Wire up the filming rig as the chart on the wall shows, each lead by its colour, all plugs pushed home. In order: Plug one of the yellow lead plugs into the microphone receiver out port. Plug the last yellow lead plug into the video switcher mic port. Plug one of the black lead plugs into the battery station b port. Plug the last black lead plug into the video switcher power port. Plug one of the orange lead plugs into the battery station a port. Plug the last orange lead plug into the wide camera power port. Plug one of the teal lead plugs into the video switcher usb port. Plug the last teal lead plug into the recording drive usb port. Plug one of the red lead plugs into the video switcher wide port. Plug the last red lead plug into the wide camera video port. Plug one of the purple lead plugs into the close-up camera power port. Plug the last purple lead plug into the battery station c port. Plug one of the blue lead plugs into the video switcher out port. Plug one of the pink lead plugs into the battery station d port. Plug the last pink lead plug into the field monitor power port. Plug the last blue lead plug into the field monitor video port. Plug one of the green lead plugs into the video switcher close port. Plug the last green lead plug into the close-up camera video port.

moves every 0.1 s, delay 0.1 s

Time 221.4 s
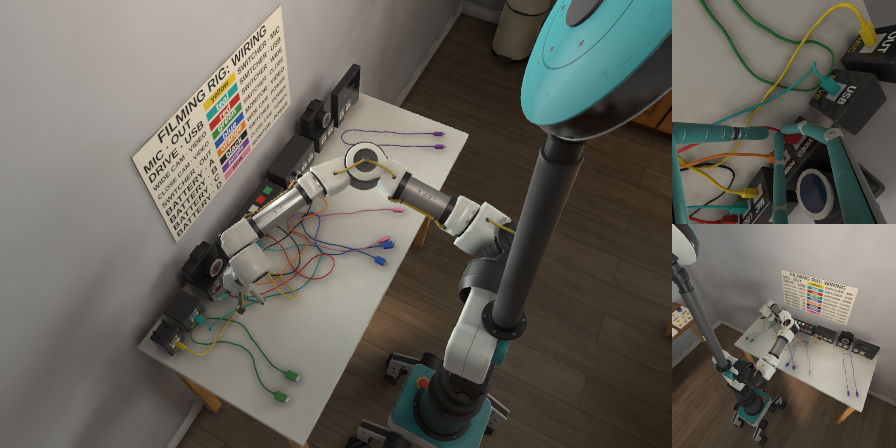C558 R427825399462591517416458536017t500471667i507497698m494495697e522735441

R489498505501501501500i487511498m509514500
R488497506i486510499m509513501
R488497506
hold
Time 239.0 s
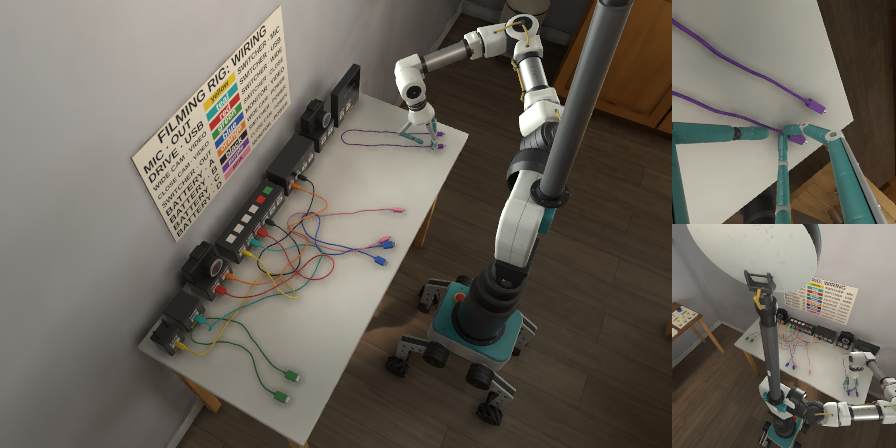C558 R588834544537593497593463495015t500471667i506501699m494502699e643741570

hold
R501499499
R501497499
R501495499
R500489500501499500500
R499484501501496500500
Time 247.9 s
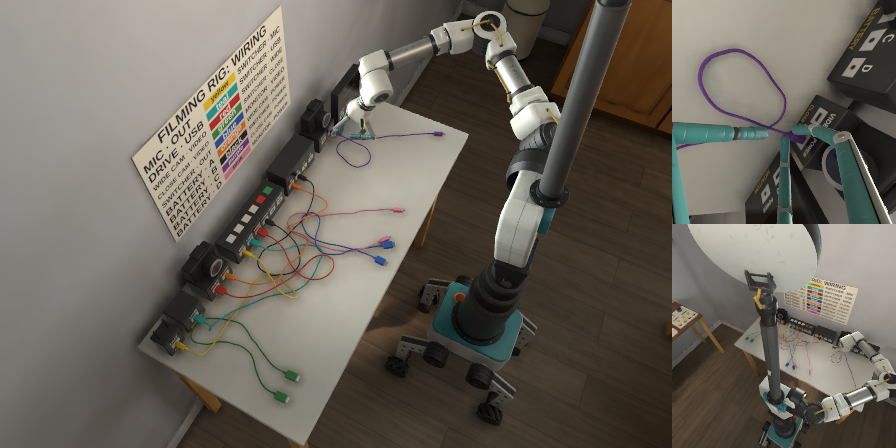C558 R509826549464592519419460542025t500471667i512513702m492507700e615734564

Ri493492498m502511502
Ri490491496m502512501
Ri490494496m502512501
Ri491498497
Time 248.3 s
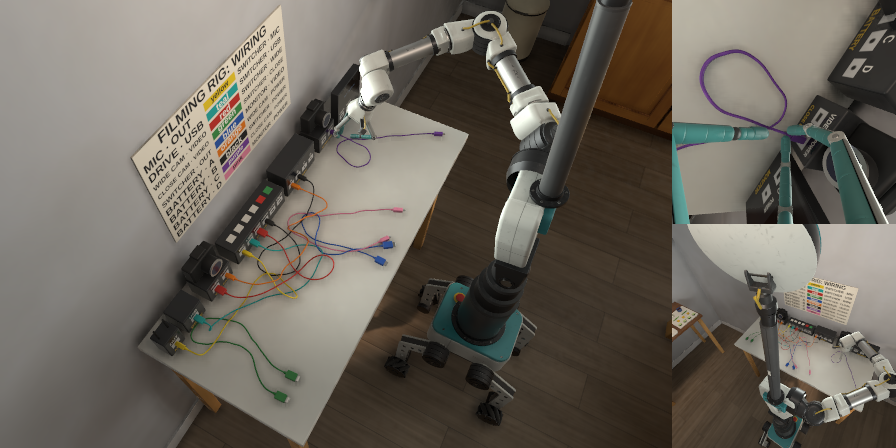C558 R509826548464592519419460542020t500471667i508506701m492508701e615734564

Ri493501498m503513500
Ri494504499m504513500
hold
R499498499
R500497499
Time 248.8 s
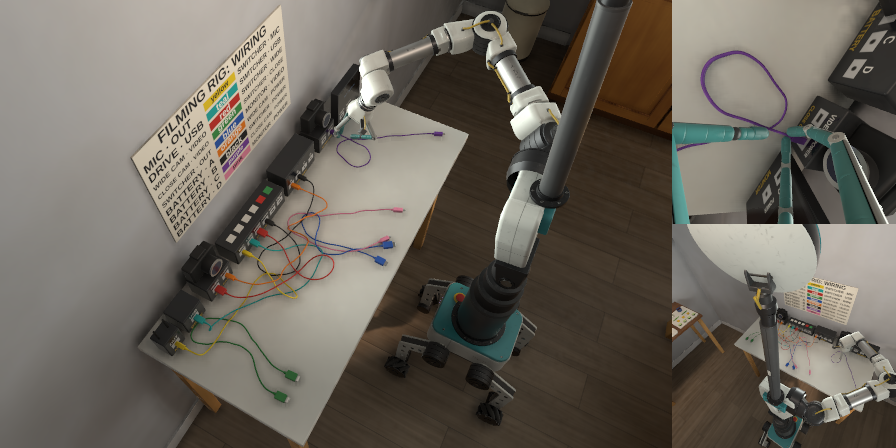C558 R509826548465592519418460542022t500471667i507508701m491509701e615734564

R501496498
R503491498
R506484496
R511477495500503501500e511489501
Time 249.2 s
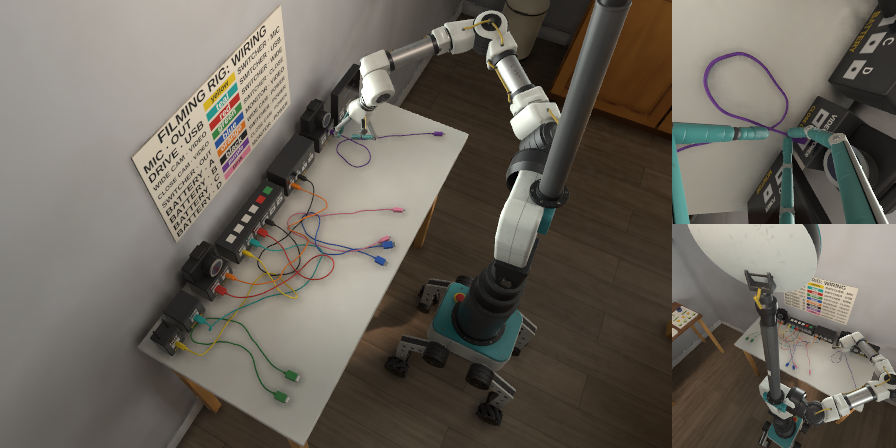C558 R510824548464592519419460542024t500471667i504510700m494513701e617734564

R518474493500508500500i505499501m498491499
R526476493499518500500i508498501m495486499
R528482493499522500500i507498500m496491499
R520490495m498499499
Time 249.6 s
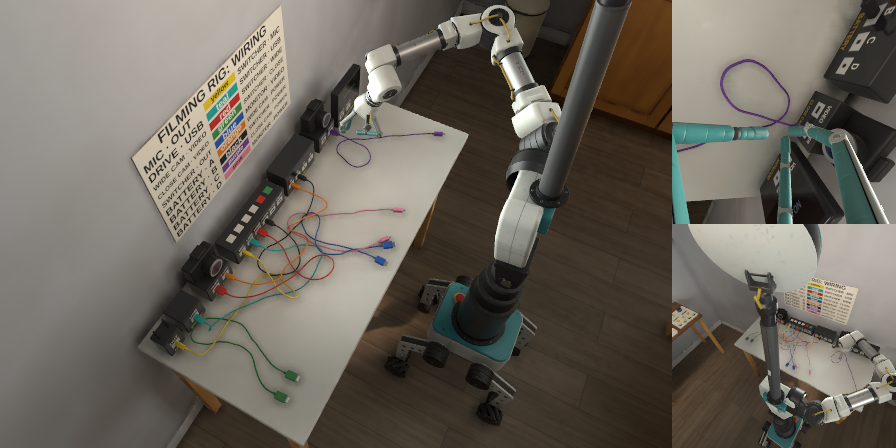C558 R516818546466591522424460551022t500471667i509508701m491506700e619730564

R510495497500509499500m498500500
Ri501499499
hold
hold
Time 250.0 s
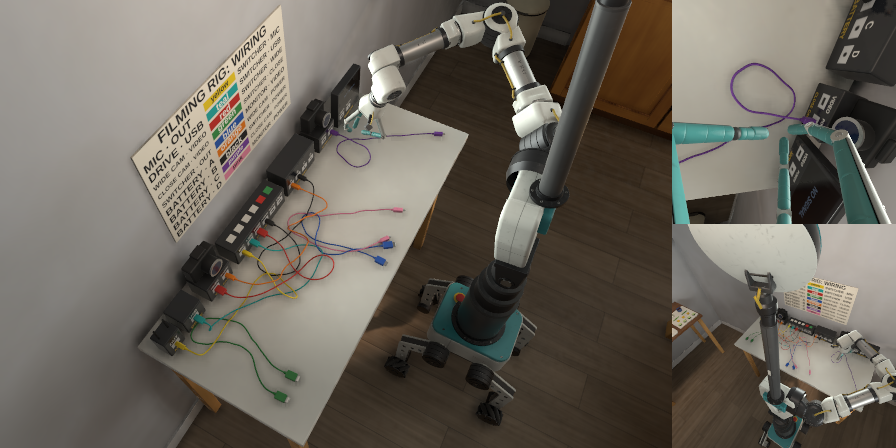C558 R520816546469592525430460559023t500471667i511506699m489506700e620727564

R508497498500506500500
R516496496501514500500
R528496495501528500500
R537497495500540500500
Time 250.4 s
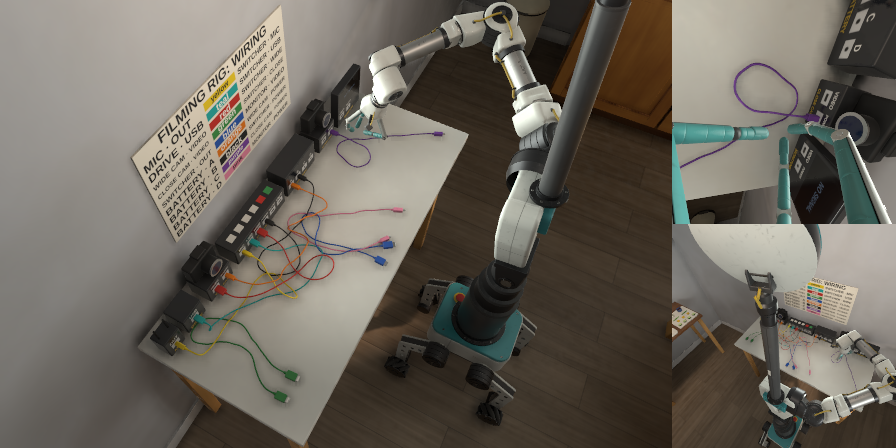C558 R524816546473592529438460568023t500471667i511506699m489506700e620726563

R543500496500548499500e493490495
R546501498500552499500e492492495
R546501499500553499500e493494496
R546501499500553500500e497500499
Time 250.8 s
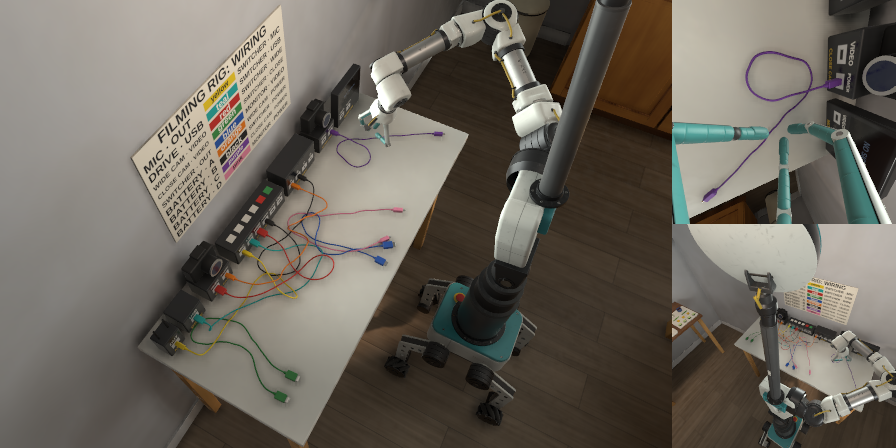C558 R537816546489592538475461589023t500471667i511506699m489506700e619724562

R546502501500553500500e501502501
R546502502500553500500e507504504
R546501503500554500500e511507506
R547502504499554500500e517510508
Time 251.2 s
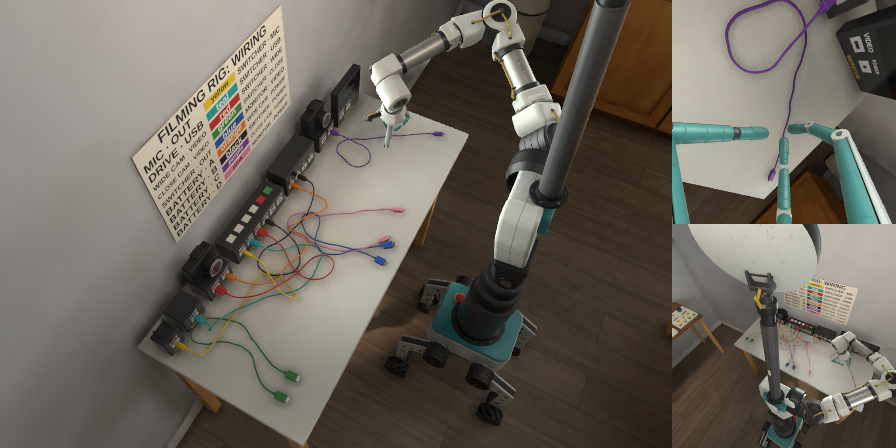C558 R553817546511592537528461588023t500471667i511506699m489506700e619723562

R548503505499554500500e523513510
R549505506499553500500e530514511
R550506507500553500500
R550508507500552500500
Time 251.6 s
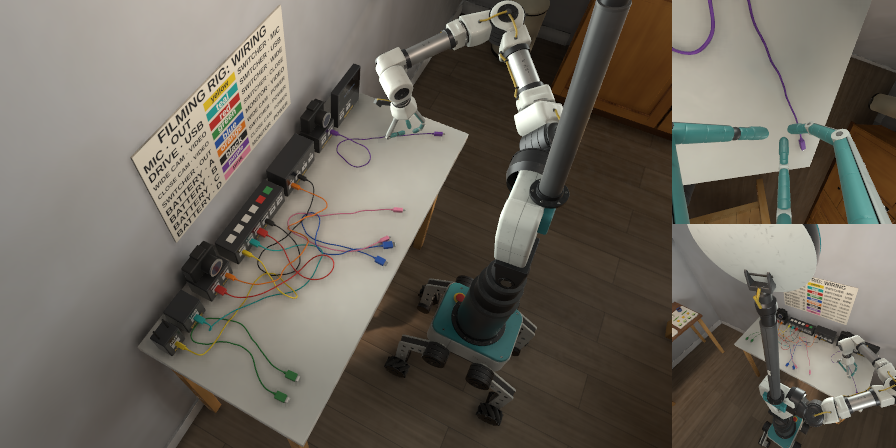C558 R572819548531593521577463552023t500471667i511506699m489506700e629727566

R547510506500549500500
R542510505500543500500
R533508504500534499500
R524506502500524499500
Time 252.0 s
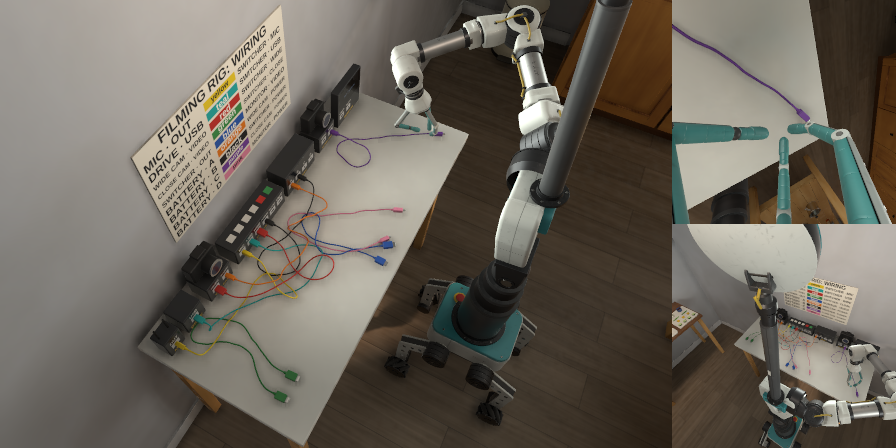C558 R585822549537593505592463513023t500471667i511506699m489506700e640733568

R513503501500514500500
R506501499
hold
hold
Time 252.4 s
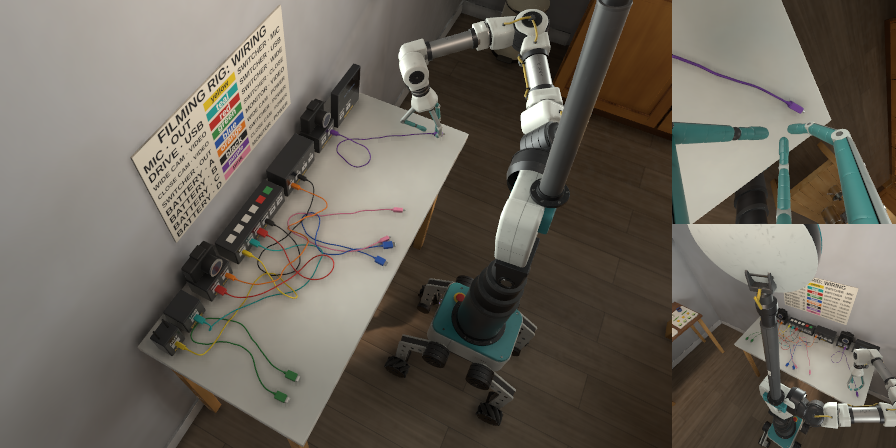C558 R589823549537593499593463497023t500471667i511506699m489506700e647736569

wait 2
R500503506e500499500
R498509513500501499500e499504502
R497516523
R496522528500502499500
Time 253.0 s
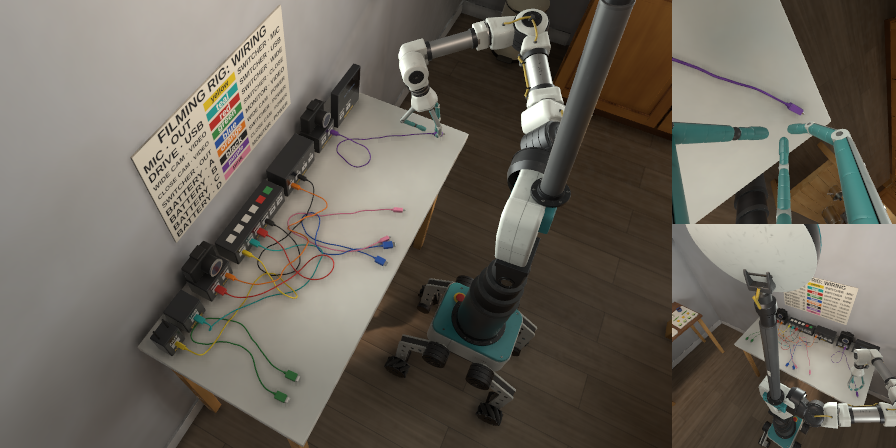C558 R589824551537593499593463497023t500471667i511506699m489506700e647736569

R497522524
R499519516
R501515507
R502510502
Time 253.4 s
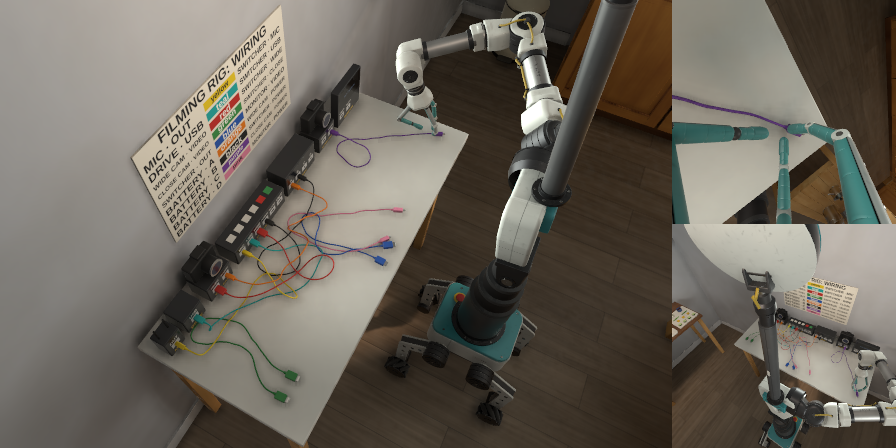C558 R588832559538592498592462496023t500471667i511506699m489506700e646740570

R503506500
R503503499
hold
hold
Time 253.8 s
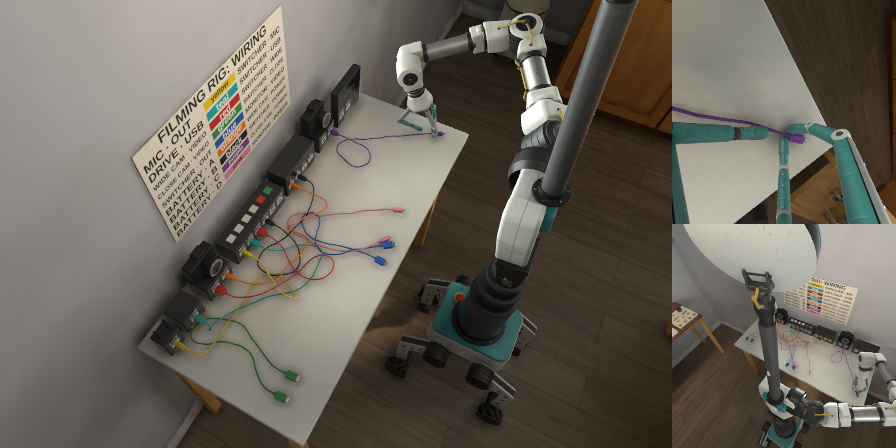C558 R589835560538592498592462496023t500471667i511506699m489506700e646740570

hold
hold
Ri492495498m510494497
Rm516491495
Rm517491494
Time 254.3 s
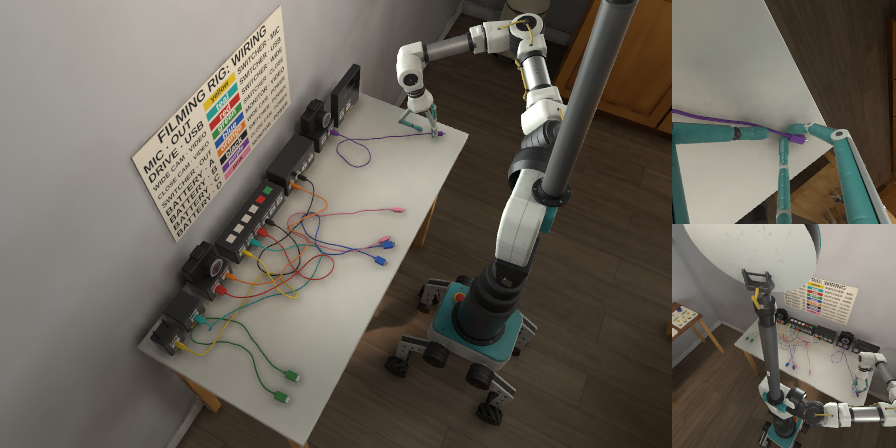C558 R589835560538592498592462496020t500471667i509505699m491505699e646740570

Ri489497498m517492494
Ri483498497m518494493
Ri480500496m518497493
Ri477501493m518499492
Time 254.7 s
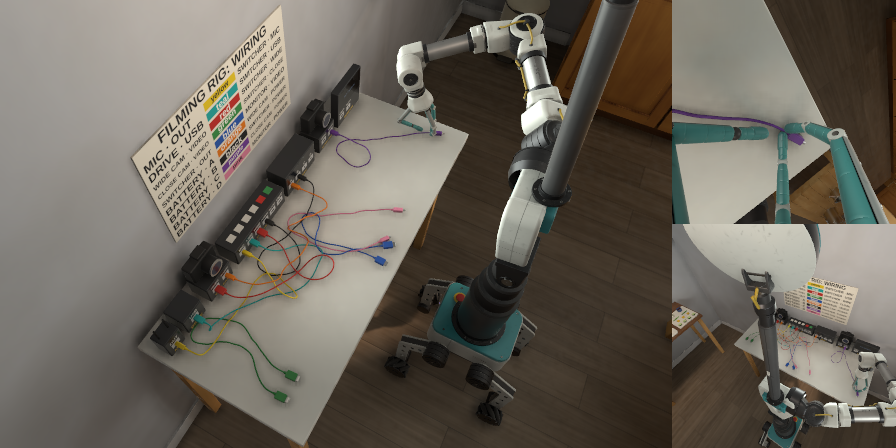C558 R589834559538592498592462496015t500471667i510502700m497499698e646740570

Ri473501491m517501493
Ri473502491m517503493
hold
hold
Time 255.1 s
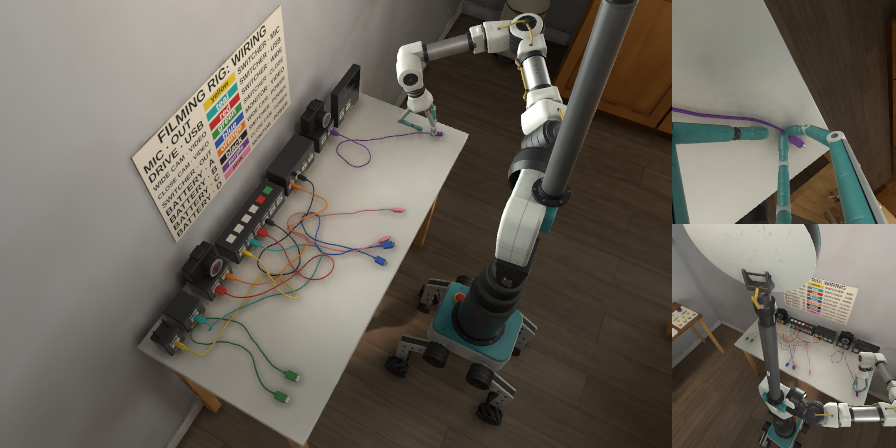C558 R589834560538592498592462496016t500471667i506506700m494503699e646740570

R501499498
hold
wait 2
R500498499
R500496499
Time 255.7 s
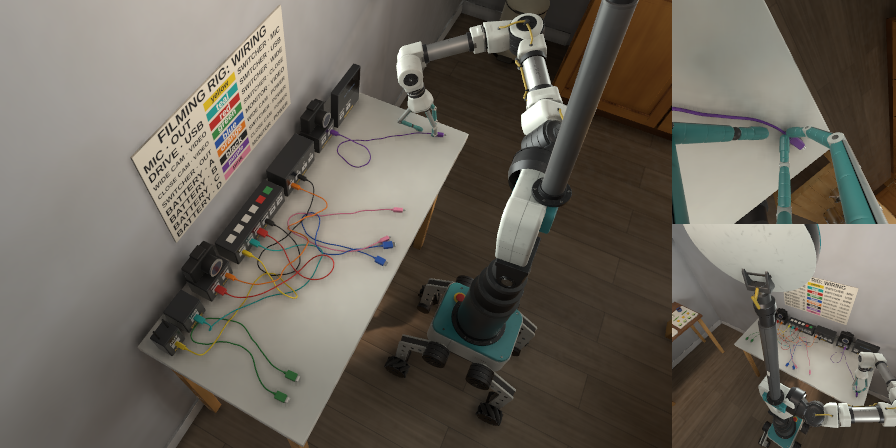C558 R589835559538592498592462496018t500471667i505508700m494504699e646740570

R500494499
R501488499501499500500
R501483499501496500500
R500477502500488500500
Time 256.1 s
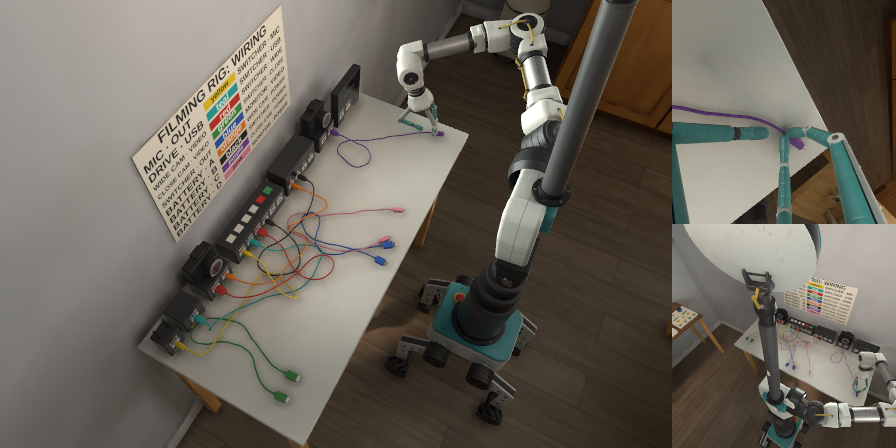C558 R589832560538592499592462496018t500471667i505508700m493505699e647740570

R499474505500477500500
R498472510500464500500
R499473514501452500500
R500475518501443499500
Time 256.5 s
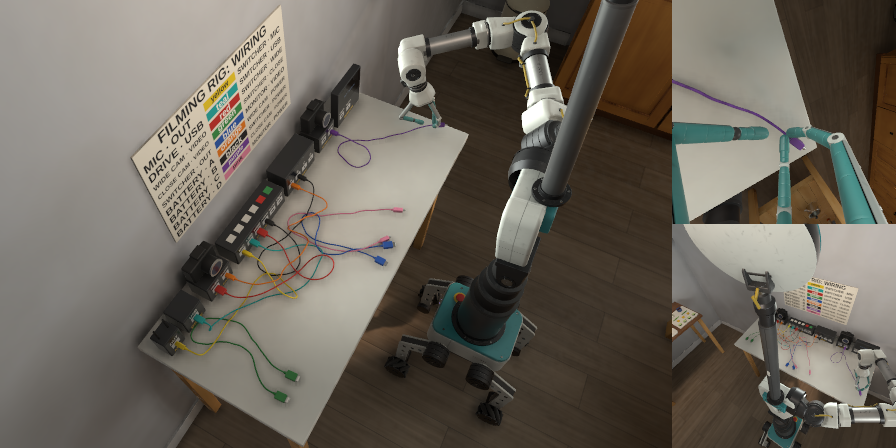C558 R588824563536593511589463527018t500471667i505508700m493505699e648737570

R501478521501437499500e528498498
R500483525501435499500e536502497
R498488529500434499500
R498492530500433499500
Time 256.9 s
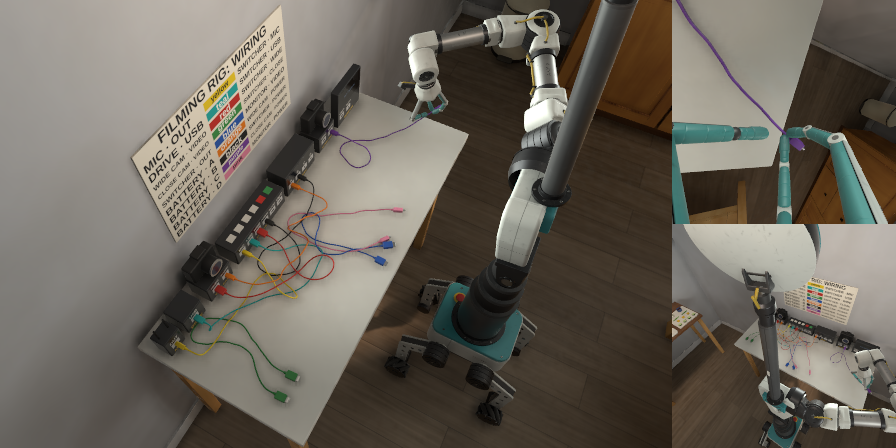C558 R587819571523593530557462573018t500471667i505508700m493505699e655736569

R498495529501433499500
R496496524501436500500
R491498517501440500500
R480498504501449500500i498491497m505496499
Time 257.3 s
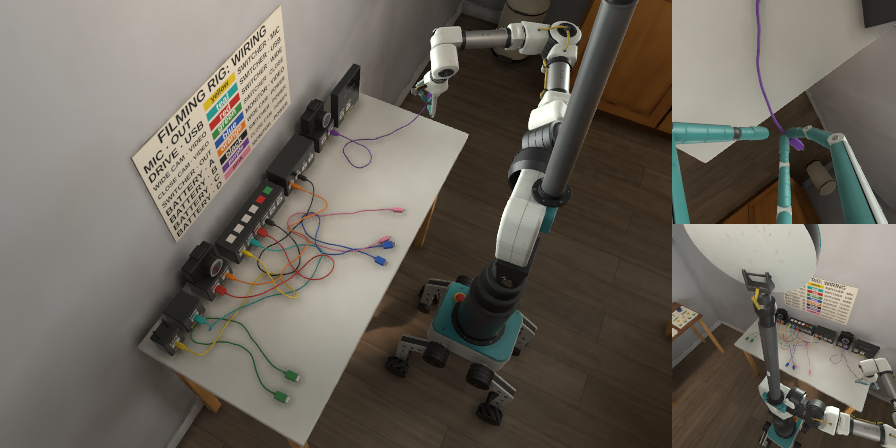C558 R584818582495593537487462592018t500471667i505509700m493504699e676747566

R468499490502458500500i497485494m509494497
R455499472501468500500i496482494m512493496
R444499458501477500500i491486493m514497495
R439499447500482500500i486496494m513501495
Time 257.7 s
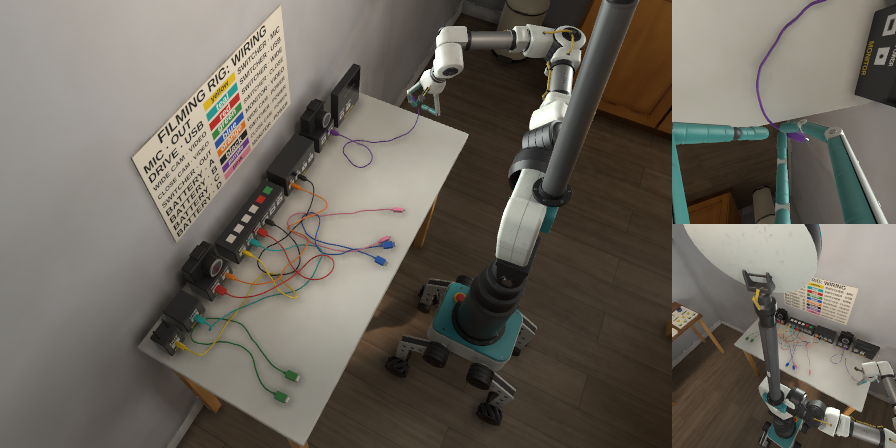C558 R571818576480592533452461579016t500471667i504489694m502499697e672745567

R438500440500485500500i494508501m501502499e431466508
R440500436499487500500i502513505m494501502
R449500444499489501500i506511506m492499503
R467499463i507509505m493497502
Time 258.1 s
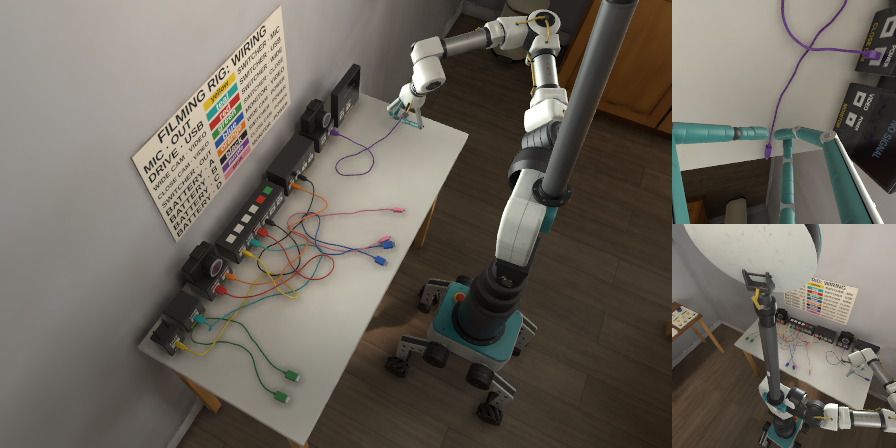C558 R551818557476592530441462571014t500471667i498494695m500506698e649734569

hold
hold
Ri501505501
R501499499500499500500
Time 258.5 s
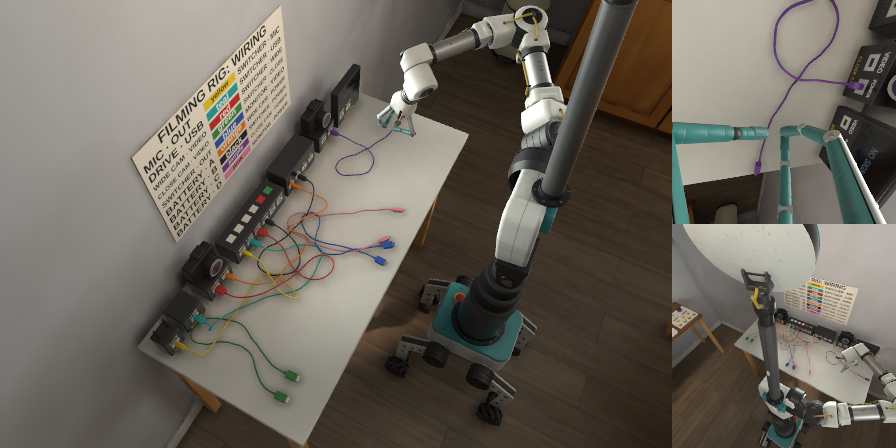C558 R547818553474592529439461569013t500471667i504499698m495504699e644733569

hold
hold
R500499498
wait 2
Ri507506501m494503500
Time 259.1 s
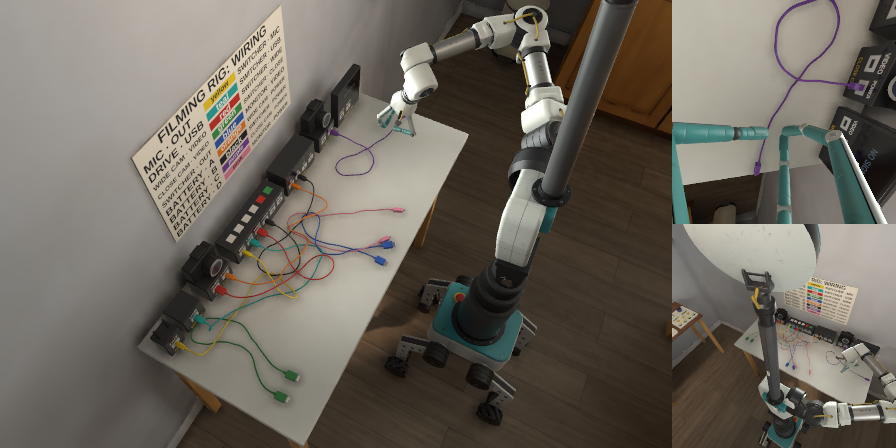C558 R547818553474592529438462569013t500471667i505500698m495503699e644733569

R501498499
Rm495503501
hold
hold
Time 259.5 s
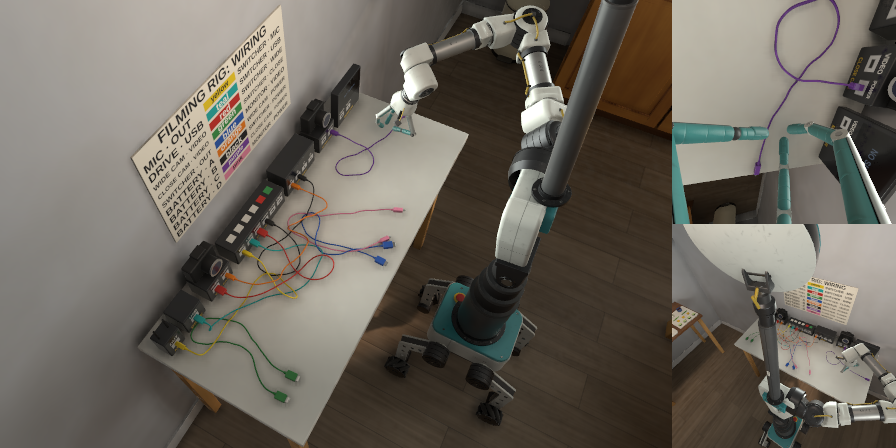C558 R547818553474592529438462569024t500471667i511506699m489507700e645733569

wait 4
R503499501500505500500
R508499504500511500500
R515499510500521500500
R521499515500530500500
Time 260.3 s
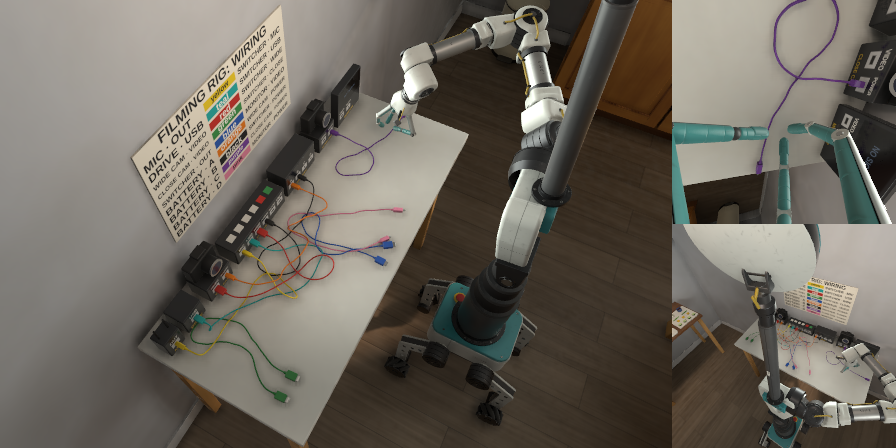C558 R548818554476592530443462573024t500471667i512506699m489507700e645733569

R528499521500540500500
R532499525500547500500e501500500
R536501529500552500500e501501500
R536504531500553500500e500502500
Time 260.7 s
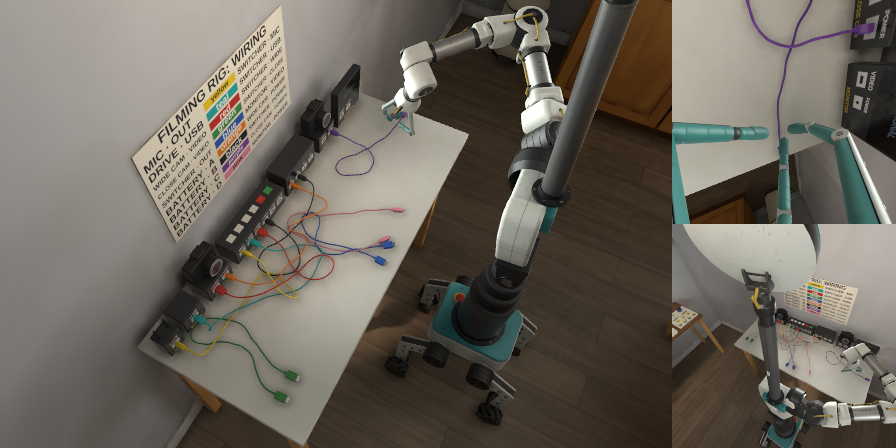C558 R558818561491593537479462590024t500471667i512506699m489507700e645733569

R534507530500550500500
R530510527500545499500
R524511521500535499500
R517510515500525499500
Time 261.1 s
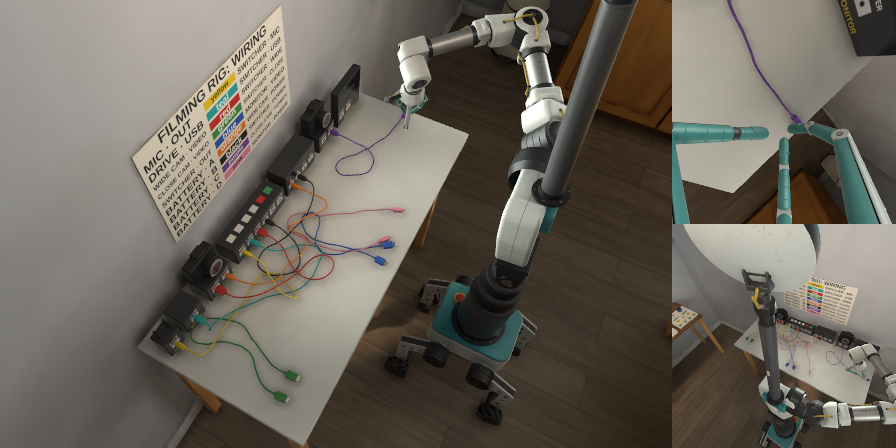C558 R570821571511593535528463588024t500471667i512506699m489507700e645735569

R510506508501514500500
hold
hold
R501499499500501500500
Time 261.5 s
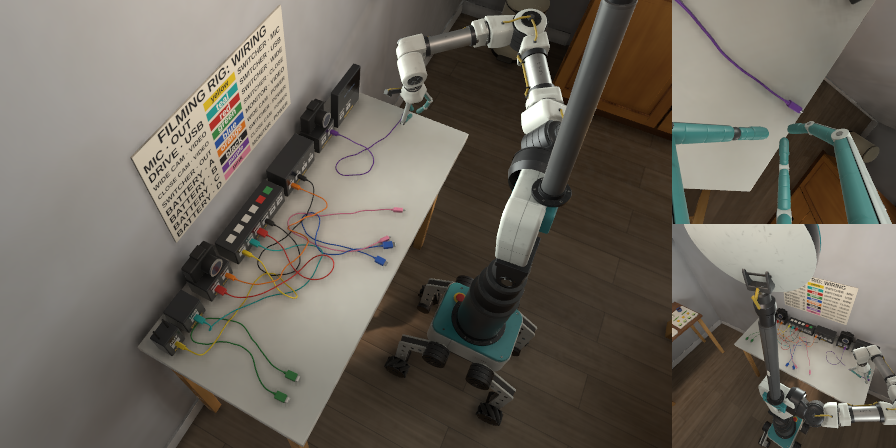C558 R574823574517593533543462582024t500471667i512506699m489507700e646736569

hold
hold
R493503500500501500500
R486508501500502500500
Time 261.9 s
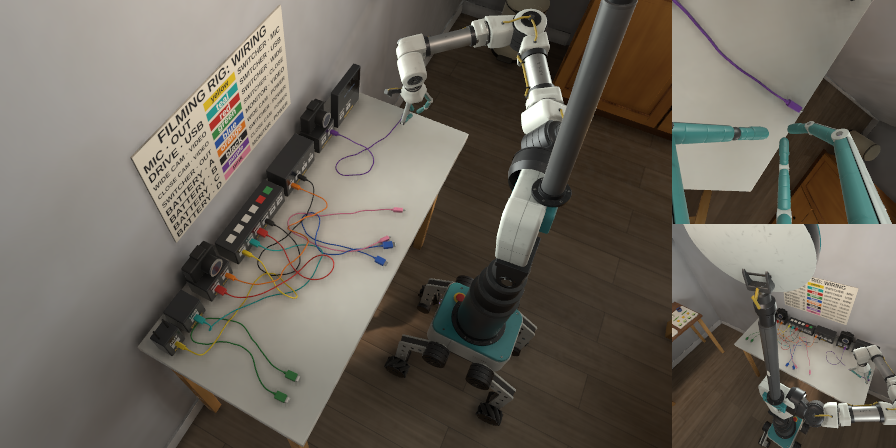C558 R574824574517593533543463582024t500471667i512506699m489507700e645736569

R476515504500504500500
R470520506500506500500
R474521505
R482519504
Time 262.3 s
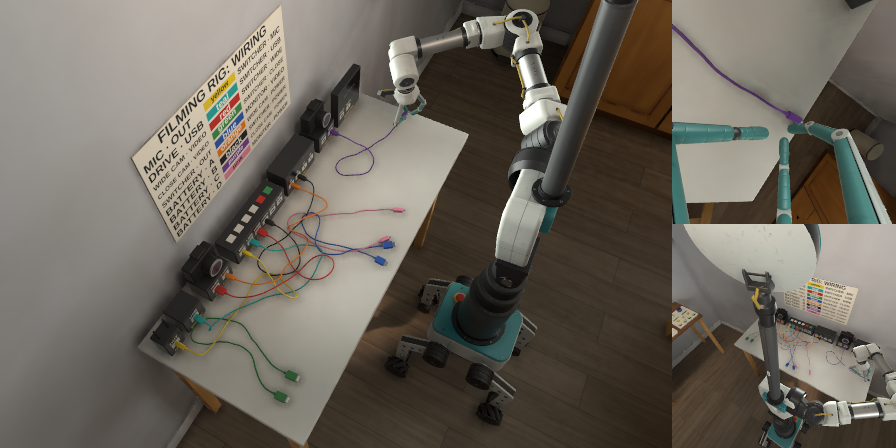C558 R566829576519593532547463580024t500471667i512506699m489507700e635737569

R492515502e488504499
R499511502500501501500
R501506501
R501503501
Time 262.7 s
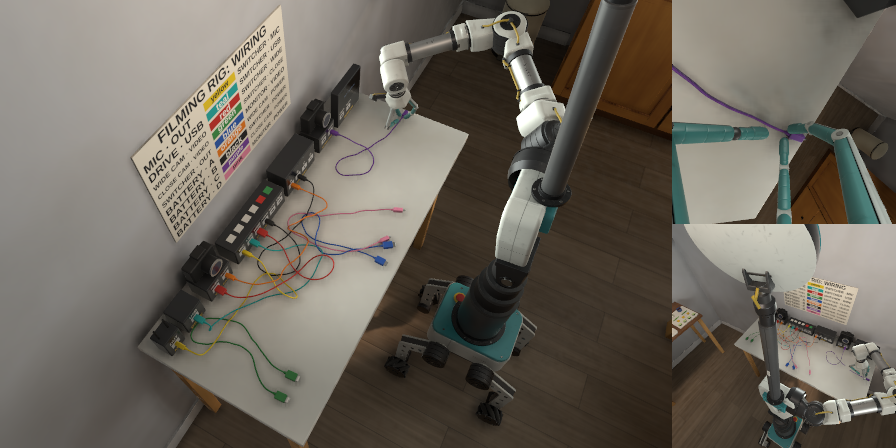C558 R563834577520593531548463579024t500471667i512506699m489507700e632738569

hold
hold
R501499499
hold
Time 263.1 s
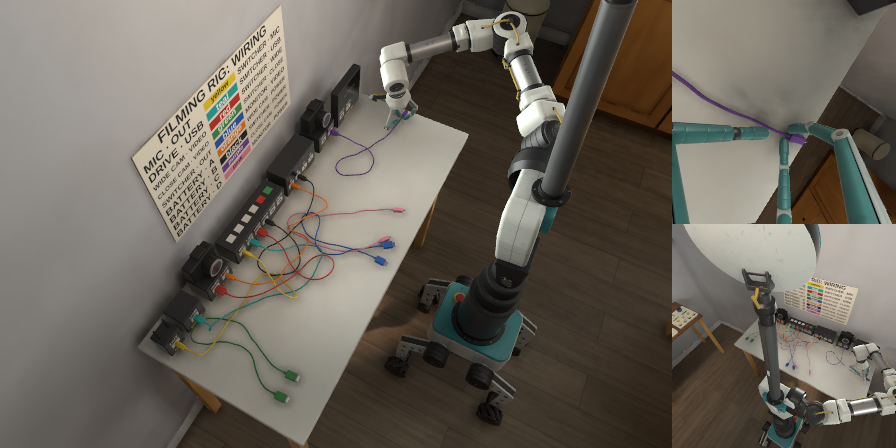C558 R563835577520593531549463579024t500471667i512506699m489507700e633738569

hold
Ri491495499m509495498
hold
hold
Ri490495497m509496497
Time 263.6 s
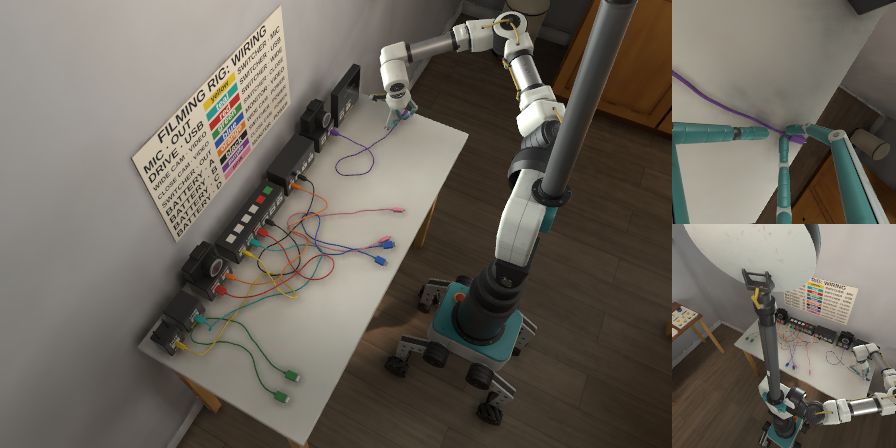C558 R564835577520593531549463579018t500471667i508504700m492504699e633738569

Ri486494494m513494495
Ri482493492m517493493
Ri479493491m521493492
Ri478495491m522495491
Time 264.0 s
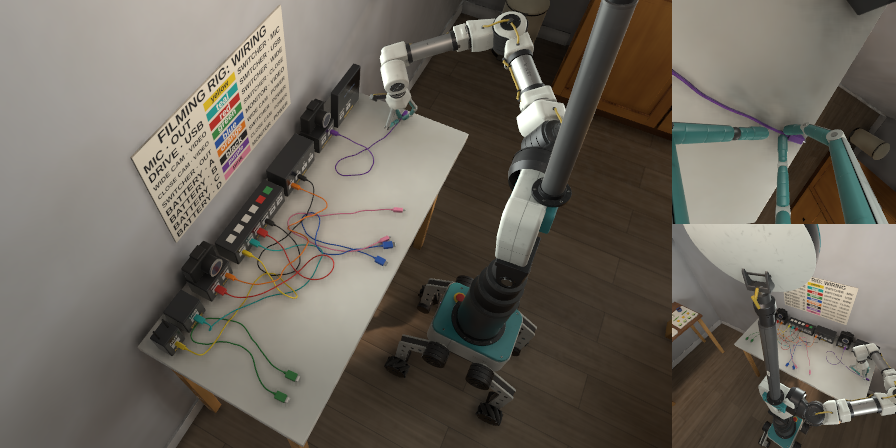C558 R564834577520593531549463579016t500471667i507501699m493501699e633738569

Ri477497491m524497491
hold
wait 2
R500498499
R500496499
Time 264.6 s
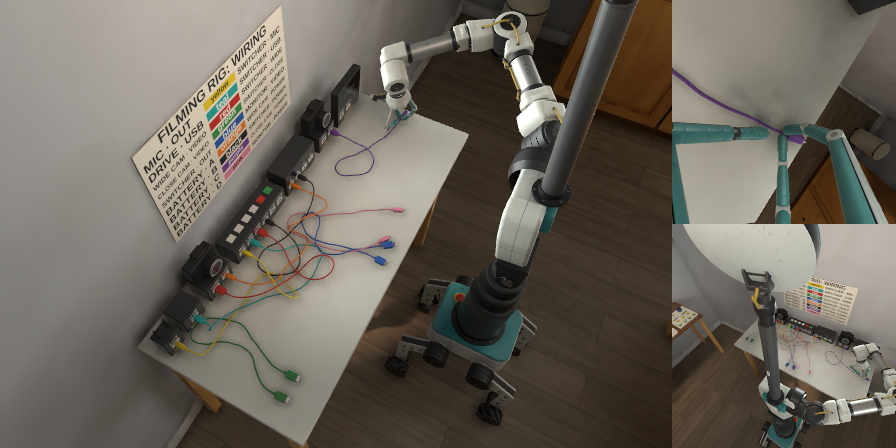C558 R564835577520593531549463579015t500471667i507501699m494501699e633738569

R500493499
R501488499501502500500
R501483499501505500500
R501478502500513500500
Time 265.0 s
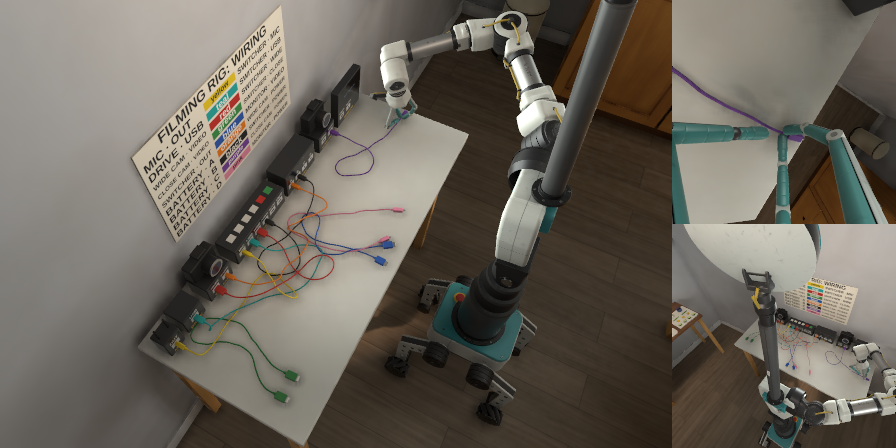C558 R564833577520593531550463578015t500471667i507501699m494501699e633738569

R502475505500524500500
R504474509500538500500
R506476511500551500500e487499498
R509479512500560500500e488500498
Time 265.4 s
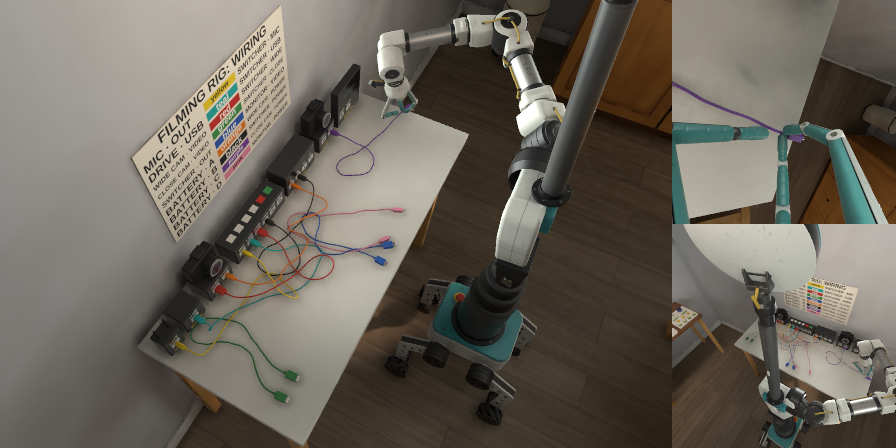C558 R565824579529593522574463556015t500471667i507501699m494501699e631736568

R511481512501565500500
R514484510501567500500
R517487506501567500500
R516492497500567500500
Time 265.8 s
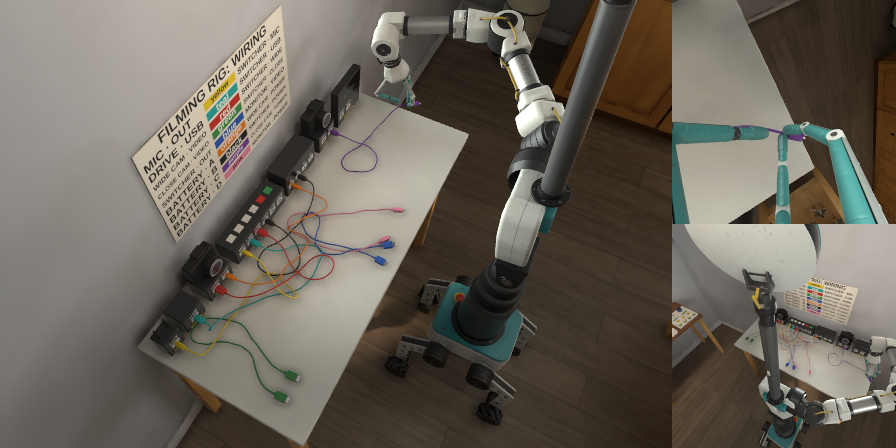C558 R570820581537593497593463492015t500471667i507501699m494501699e631737568

R513494486500565500500e524510505
R506496468500559500500
R498498452500551499500
R485498436500538499500
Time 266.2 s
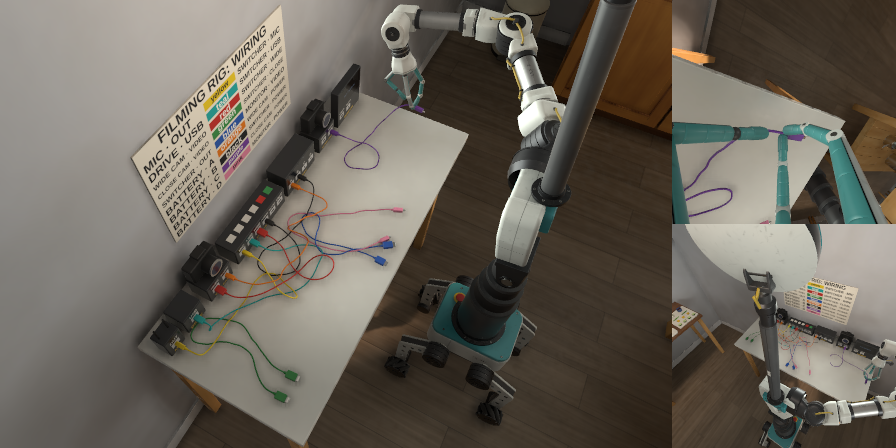C558 R572819575528593477572464441015t500471667i507501699m494501699e637739570

R475499427500525499500
R466499422e478498498
R460499420500504500500e466494495
R457498420499499501500e453492492
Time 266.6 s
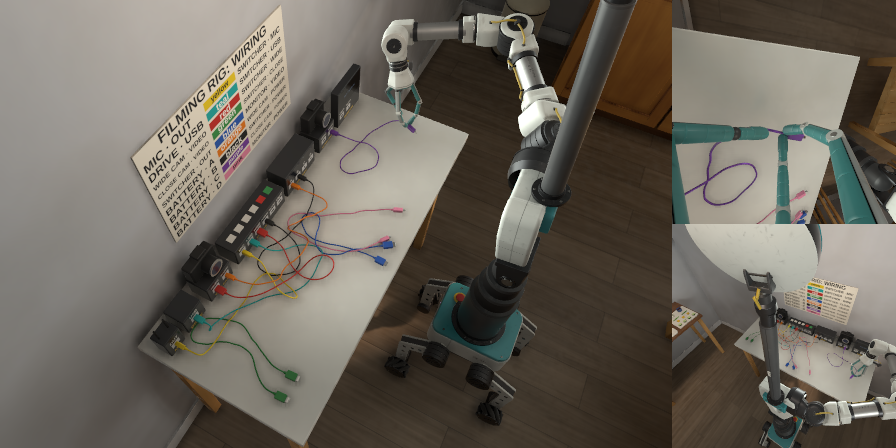C558 R563819552522593471553463423015t500471667i507501699m494502699e638740570

R456498420499496501500
R456499420499495501500
R455500421499495500500
R455500421499495500500
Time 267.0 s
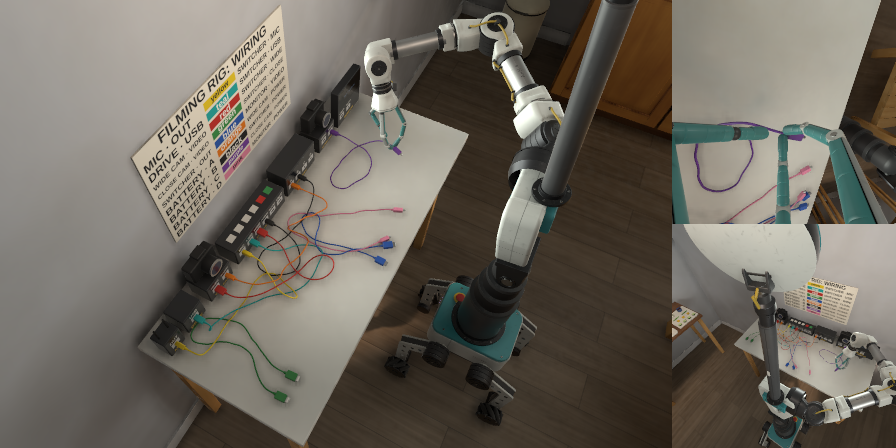C558 R549819527523593471556463426015t500471667i507501699m494502699e622737566

R455499421500495500500e437496472
R458499423500492501500
R461498428500488501500
R470498437499478501500
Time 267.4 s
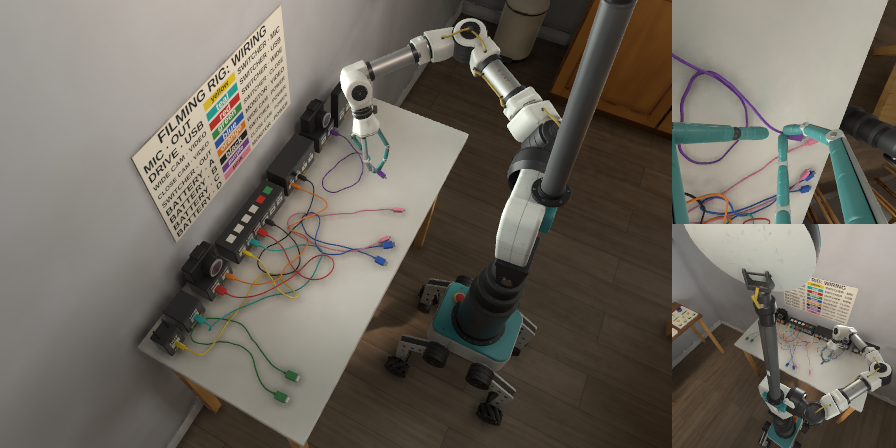C558 R534819500526593474563463431015t500471667i507501699m494502699e596736555

R479498449499468500500
R491498462499454500500
R500497472500444501500e462496464
R508497480500437501500e470492468
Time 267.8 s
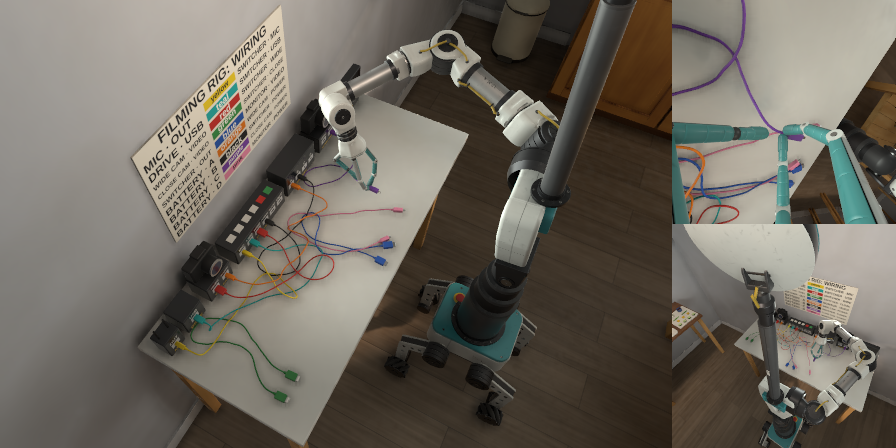C558 R529818487535593486586463465015t500471667i507501699m494502699e580736542

R513497486500434501500e477488472
R515498490500433500500
R517499494500432499500
R518499497501432499500
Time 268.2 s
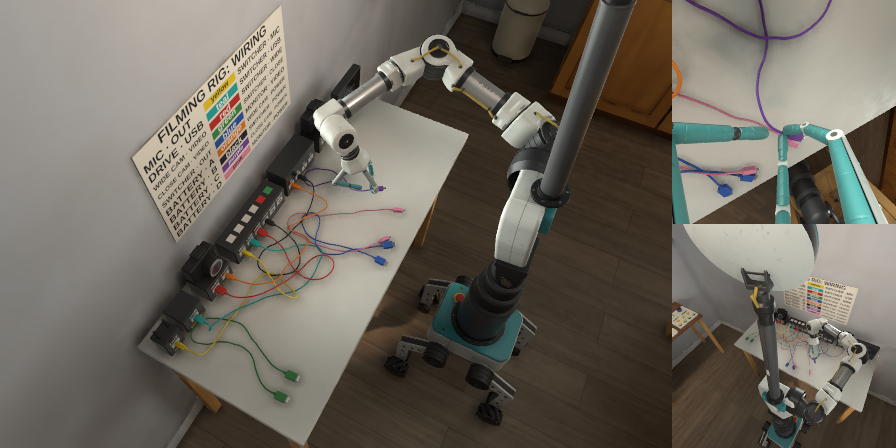C558 R533818485535593509590463523015t500471667i507501699m494501699e575733536

R518499500501431499500
R517498503500432499500e507484502
R514498506500432499500
R505498510500432500500
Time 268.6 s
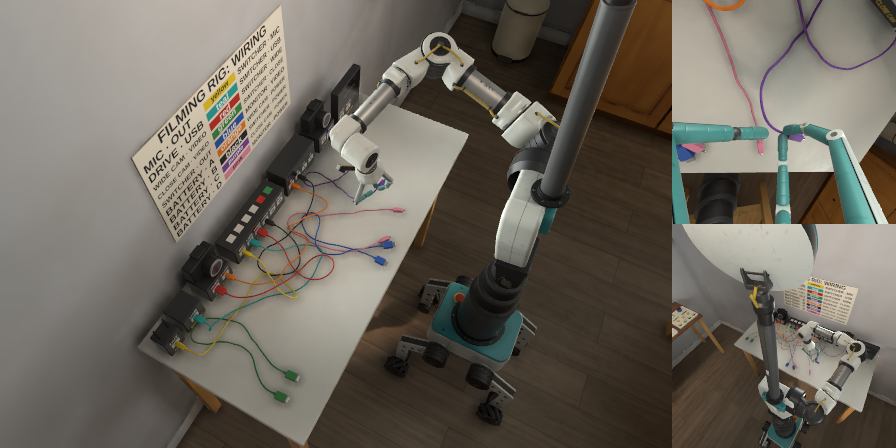C558 R538818488517593533542463583015t500471667i507501699m494501699e575727534

R494499512500433500500
R475500515500434499500
R458501517500435499500e521502522
R442501519500436499500e520507522
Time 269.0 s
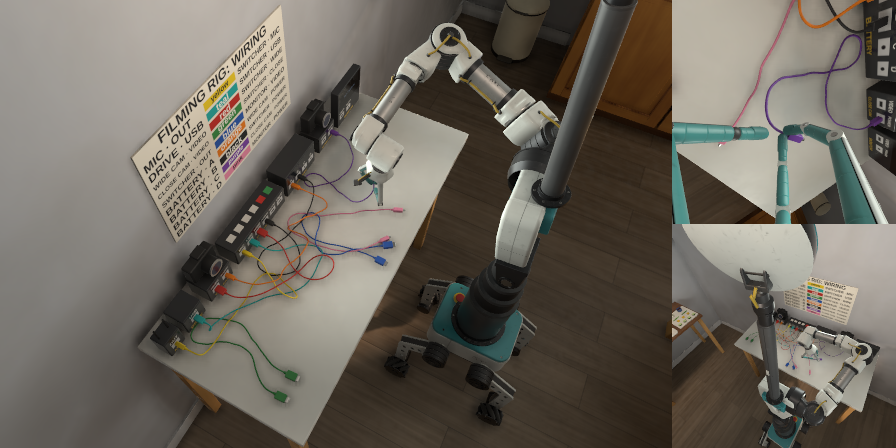C558 R530818492490593535475463590015t500471667i507501699m494501699e581725540

R436501520501441500500e518508520
R450500515501457501500e514508516
R470500508501475501500e508507510
hold
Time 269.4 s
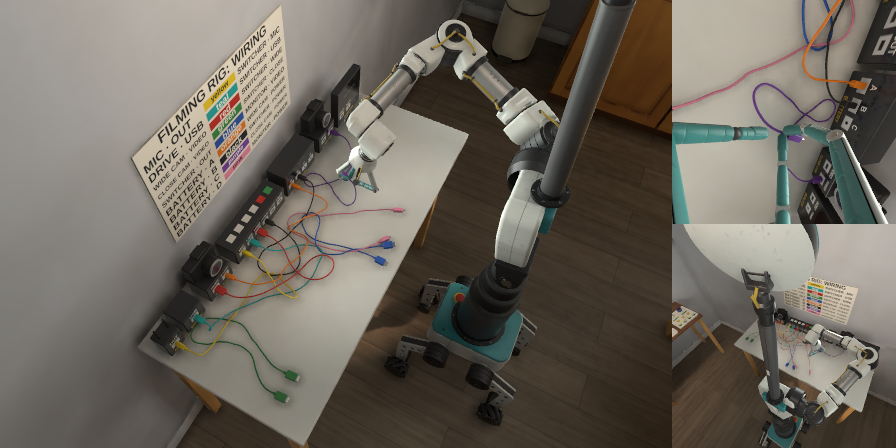C558 R512819497474593526433463565015t500471667i506501699m494501699e585727544

hold
hold
hold
R482501505500489501500
